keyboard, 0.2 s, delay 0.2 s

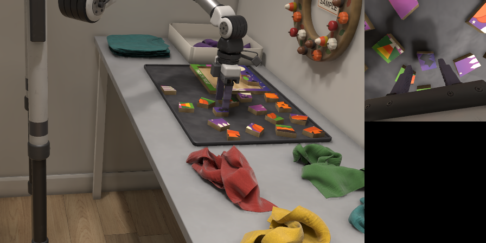R 187 612 1568, 0 100 0, 23 0 -97, 56. Base. Camera 663, 4 41 91, 99 -11 0

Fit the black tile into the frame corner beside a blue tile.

-
